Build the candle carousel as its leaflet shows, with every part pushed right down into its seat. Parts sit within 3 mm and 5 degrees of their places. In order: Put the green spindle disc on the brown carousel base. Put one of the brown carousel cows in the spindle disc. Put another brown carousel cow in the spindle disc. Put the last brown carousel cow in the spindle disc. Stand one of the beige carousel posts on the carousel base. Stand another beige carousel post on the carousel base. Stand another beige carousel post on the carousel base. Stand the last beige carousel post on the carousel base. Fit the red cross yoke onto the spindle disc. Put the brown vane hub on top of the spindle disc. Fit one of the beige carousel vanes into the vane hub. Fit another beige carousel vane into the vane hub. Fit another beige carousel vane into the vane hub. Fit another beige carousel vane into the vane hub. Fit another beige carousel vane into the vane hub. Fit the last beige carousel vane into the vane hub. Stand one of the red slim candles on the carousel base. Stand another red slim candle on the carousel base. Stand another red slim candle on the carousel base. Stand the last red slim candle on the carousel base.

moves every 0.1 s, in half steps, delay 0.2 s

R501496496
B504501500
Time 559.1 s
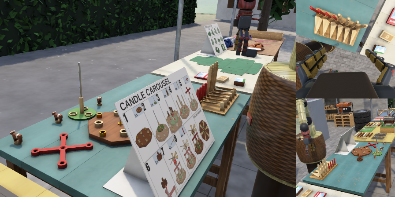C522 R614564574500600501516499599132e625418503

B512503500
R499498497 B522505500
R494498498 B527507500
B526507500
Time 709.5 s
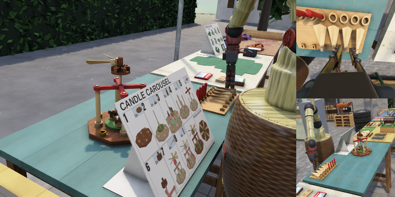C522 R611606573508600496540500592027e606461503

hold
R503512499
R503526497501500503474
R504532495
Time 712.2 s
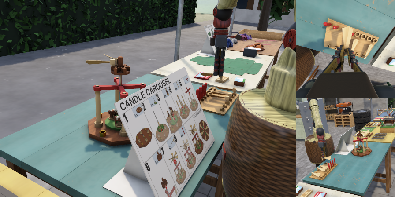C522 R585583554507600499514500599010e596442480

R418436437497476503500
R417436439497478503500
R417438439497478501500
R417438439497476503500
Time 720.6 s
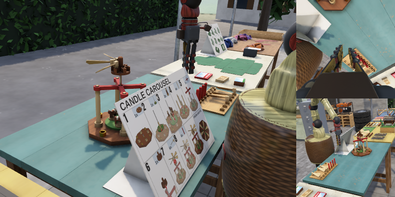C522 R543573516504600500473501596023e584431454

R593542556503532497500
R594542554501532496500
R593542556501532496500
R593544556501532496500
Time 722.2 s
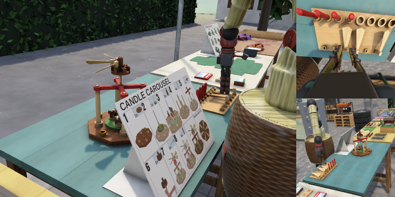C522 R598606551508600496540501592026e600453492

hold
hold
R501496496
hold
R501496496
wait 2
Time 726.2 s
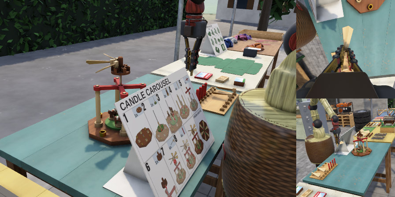C522 R543567513503600502419501559010e588429450

R432468452497460503500
R432470452497460503500
R432470452497458503500
R432468452497458501500
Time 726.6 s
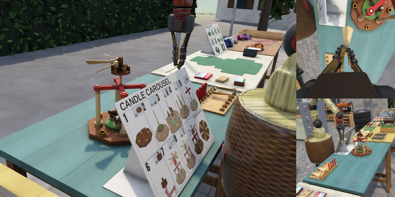C522 R529561503502600502406501534010e586427445

R432468452497460501500
R432470452497460501500
R432470452496460501500
R432470452496460501500
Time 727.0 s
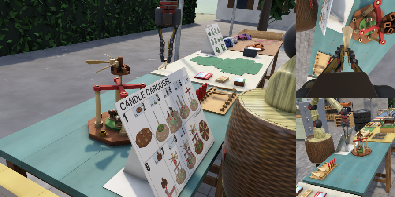C522 R515556493501600501400501506010e583426442

R432470452497460501500
R432472452497460501500
R430472451497460503500
R432476450496460501500
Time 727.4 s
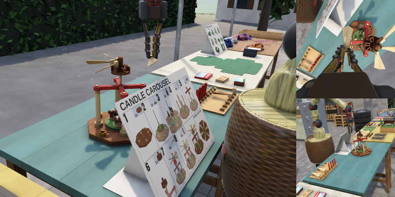C522 R501550484501600500403502477010e579426440

R434478453497460501500
R437482456497462501500
R449496464497468501500
R465508473498478499500
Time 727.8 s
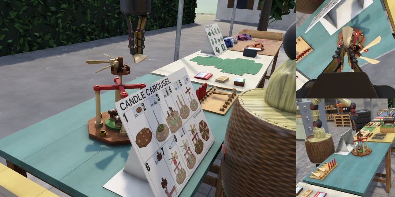C522 R486546474502600499413501451010e572427439

R484508486497488501500
hold
hold
hold
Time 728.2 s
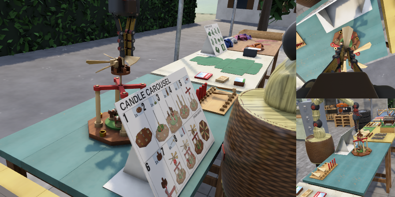C522 R480547469502600498421501439010e566429438

hold
hold
hold
R501498503
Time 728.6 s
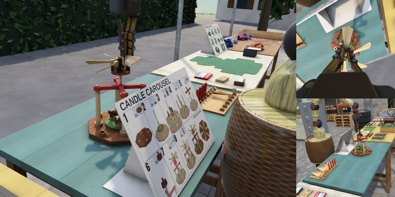C522 R480547469502600498421500439010e567429438

hold
hold
R502498501
hold
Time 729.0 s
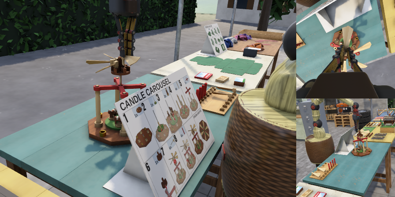C522 R480547469502600498421500439010e566429439

hold
R503506497504500501500
R503514497506500502500
R506514496
R504510499
R504510501
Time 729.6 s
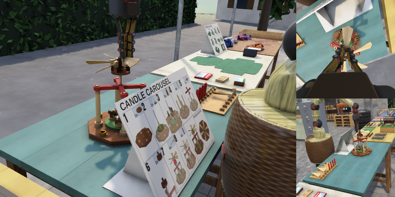C522 R480549469501600500421501439010e566430438

R504514501
R504514501
R502512501
R502508501
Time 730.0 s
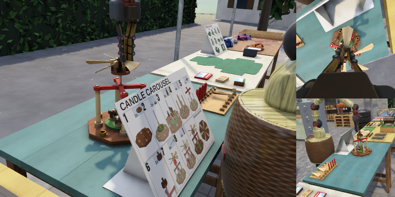C522 R480552469501600501420501439010e565430438

R503506499
R504502499
hold
R504502501500500500500
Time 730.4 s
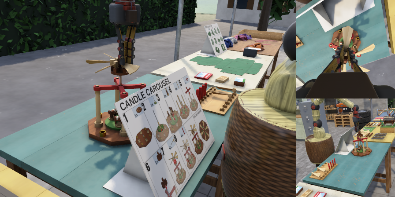C522 R480554469501600501420501439010e565431439

R502502501
hold
R503500499500500500510
R504498501500500500507
R504498501
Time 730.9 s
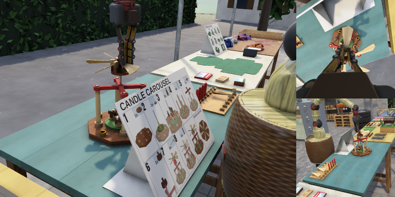C522 R480554469500600501420501439010e565431438

hold
hold
hold
hold
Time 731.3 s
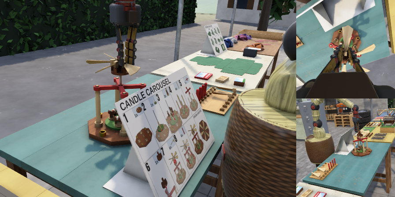C522 R480554469500600501420501439020e565431438

hold
hold
hold
R503496499
R504496499
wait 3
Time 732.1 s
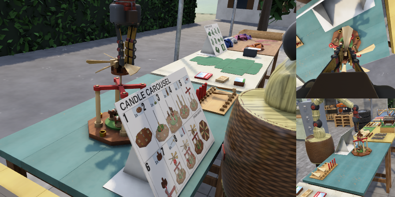C522 R480554469500600501420501439017e565431438

R502472501
R507452504500504500500
R524454516500516500500
R548478533500526500500
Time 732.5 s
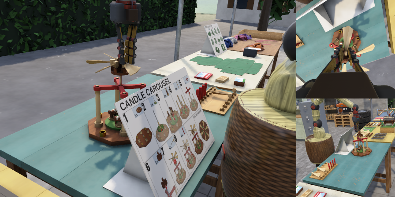C522 R480551469500600501420501440017e566430438

R563502544500534500500
R570514551502540501500
R571524551503542499500
R571524551503540499500
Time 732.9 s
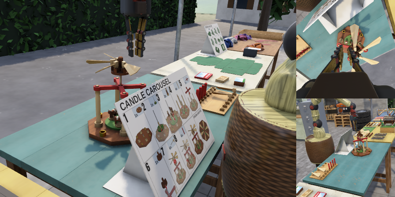C522 R490548476500600501410501456018e572427438

R571526551503540499500
R572526549502540501500
R570526549502542501500
R570528549503542499500
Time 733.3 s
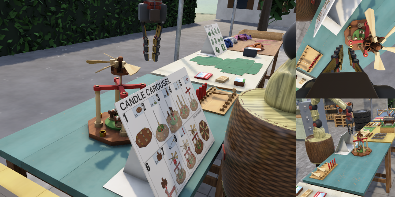C522 R504554487501600502401501483018e578427440

R570528549503540499500
R570528549503540499500
R570526549503540499500
R570528549503540497500
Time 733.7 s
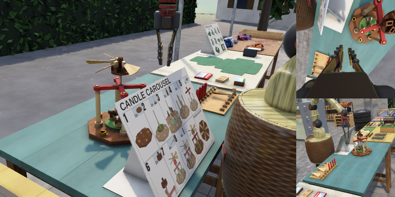C522 R517560497501600502401501512017e582427443

R570528549503540497500
R568528548503542499500
R568528548504542499500
R571528547503540499509
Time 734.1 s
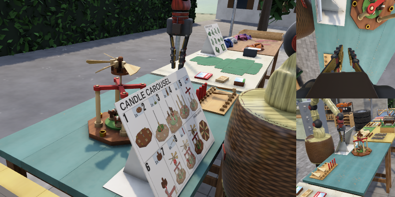C522 R531566507502600502408501540017e584429448

R570528549503540497500
R570528549503540497500
R568528548503540497500
R568526548503540499500
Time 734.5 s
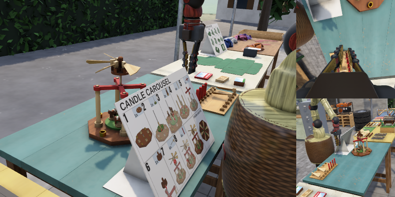C522 R545573518503600502424501565018e586431454

R569526546503542497500
R570526549503542497500
R568528548503540497500
R568528550503540497500
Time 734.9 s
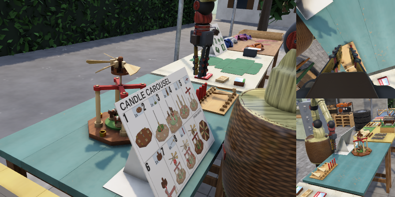C522 R559579528505600501446501584026e588434462

R568528548503540497500
R568528548503540497500
R571528547501540498500
R570528549501540498500
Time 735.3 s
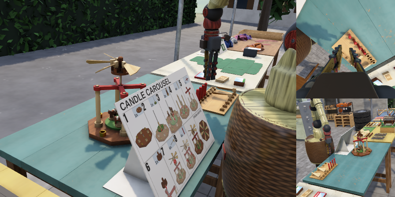C522 R573585539506600501471501596026e591438471

R568528548503542497500
R566530547503540497500
R567532545501540496500
R567534545501540496500
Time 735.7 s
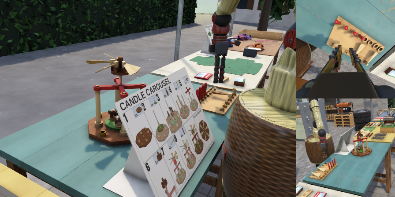C522 R587592549507600499500501600026e595443481

R565536545501540496500
R558538540503538499500
R544538527503530499500
R527534513503520499500
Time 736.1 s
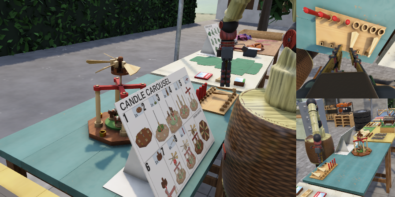C522 R600599559508600496528502596026e600451491

R511520504501510498500
hold
hold
hold
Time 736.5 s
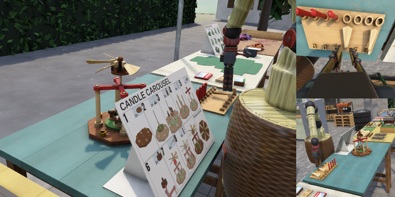C522 R605606562508600495540501592026e603457497

hold
hold
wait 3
R501512496502500501500
R502526494502500501474
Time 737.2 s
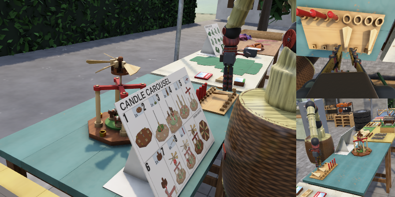C522 R605606562508600495540501592026e603457497

R504532495
R503524497
R503512497
hold
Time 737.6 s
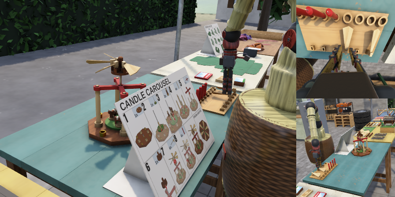C522 R605610561508600496540501592027e603459499

hold
hold
hold
hold
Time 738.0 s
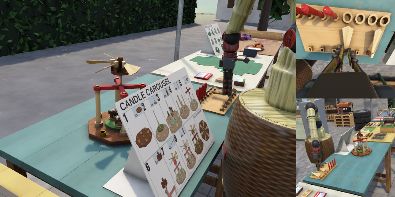C522 R605612561508600496540500592012e603460500

hold
R500472500
R498448499502504501500
R494430500502516501500
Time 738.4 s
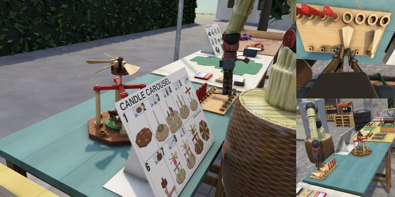C522 R605612561508600496540500592011e603460500

R488430492500528500500
R469440479500536500500
R449452462499538502500
R437460454499540502500
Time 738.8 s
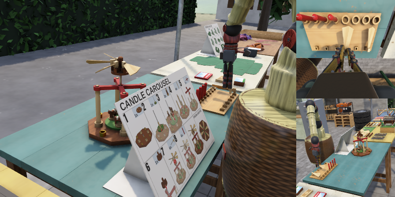C522 R603601561507600497549499587010e603453494

R434462451499540502500
R434464451501540503500
R436464451501540503500
R436464451499540502500
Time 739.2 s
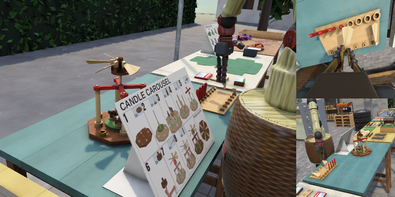C522 R592592553506600495571499571010e598446486

R436466451499540502500
R434466453501540503500
R434466451501540503500
R434466451501540503500
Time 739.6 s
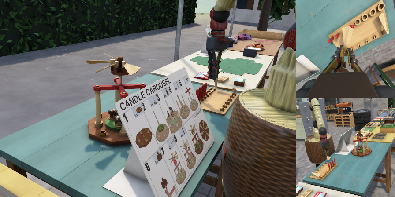C522 R578586544504600495588499548010e594441477

R434466451499540502500
R434466453499540502500
R434466453499540502500
R434466453502540501500
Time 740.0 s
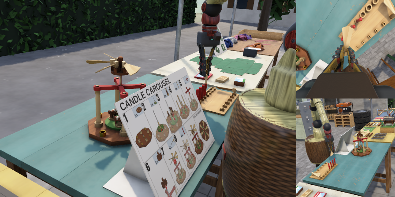C522 R564579534501600496598500522010e590436468

R434466451502540501500
R434464451502540501500
R434464451501540503500
R435466453501540503500
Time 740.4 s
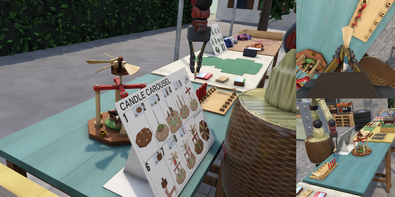C522 R551573524500600497600499494010e588432460

R435466453500542500500
R434466453500542500500
R434466453502540501500
R434466453502540501500
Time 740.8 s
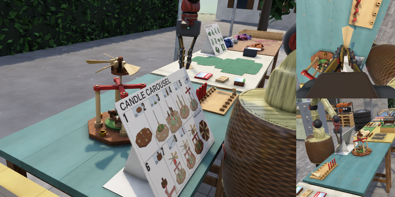C522 R537567514500600498594500466010e586430452

R434464453502540501500
R434464453499540502500
R434466451499540502500
R434468451500540500500
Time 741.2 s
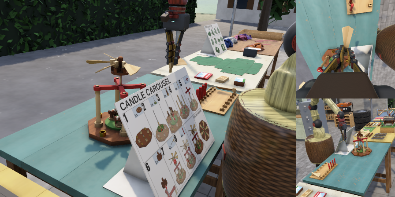C522 R523560505500600500581500441010e583428447

R434466453502540501500
R434466453502540501500
R436466451500540500500
R435468453500540500500
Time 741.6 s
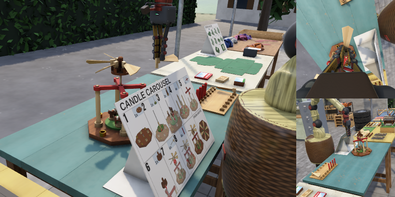C522 R509554495500600501561501421010e580427443

R434470453500540500500
R434476453500538500500
R437482456500536500500
R451494463500530500500
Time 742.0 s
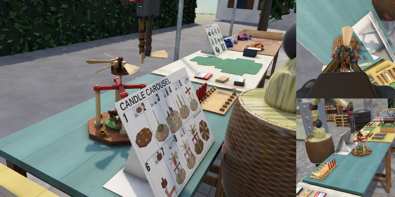C522 R496548485501600501536501407010e576427441

R466504474500522500500
R485506487499512502500
hold
hold
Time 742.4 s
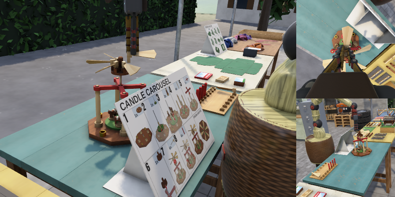C522 R485547478502600501516501401010e569429440

R504498501500500500500
hold
hold
R503502499503502499500
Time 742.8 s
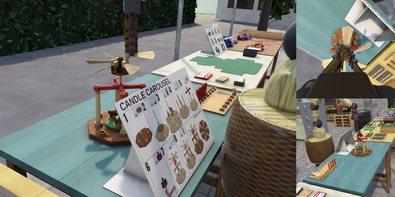C522 R485547477501600501514501401010e569429440

R504508499504502499500
R504510499
R504508501502500501500
R504506501502500501500
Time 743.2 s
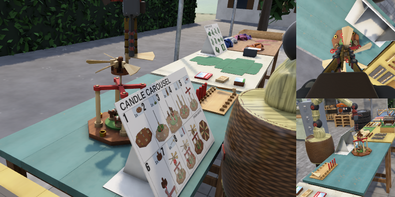C522 R484548477502600502513502401010e568429440

R504508501
R502510501
R502512501
R502512501
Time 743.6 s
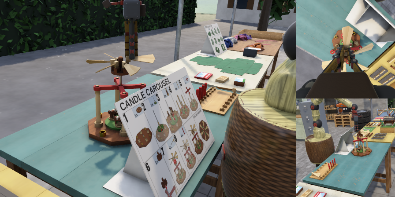C522 R485551477502600504513503401010e568430440

R503510499
R503508499
R503506499
hold
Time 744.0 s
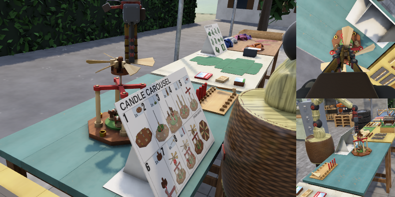C522 R484554478502600504513503401010e567431441

hold
R502504501
hold
hold
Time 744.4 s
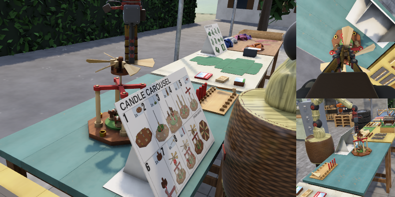C522 R484554477501600504513504401010e566431441

R504504499
R504502499501500498510
R504500499501500498507
hold
R503498499498500499500
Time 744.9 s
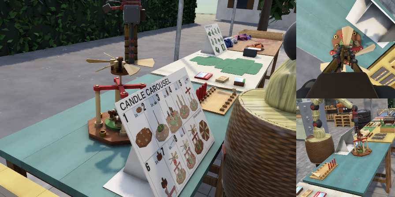C522 R484554478501600504513504401010e566431441

R503498499
hold
hold
hold
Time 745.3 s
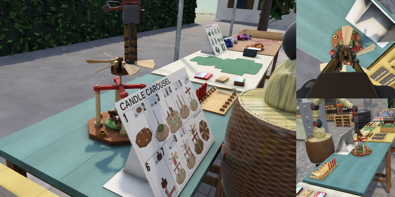C522 R484554477502600503513503401018e566431441

hold
hold
R504472501
R507450504500496500500
R527450520499486502500
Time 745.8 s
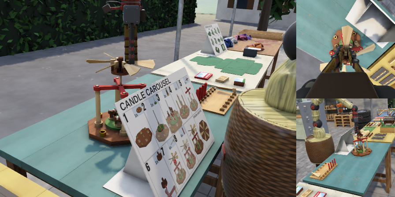C522 R484554477502600503513503401018e566431441

R553476539499474502500
R571500553499464502500
R577512559500460500500
R578520562498460499500
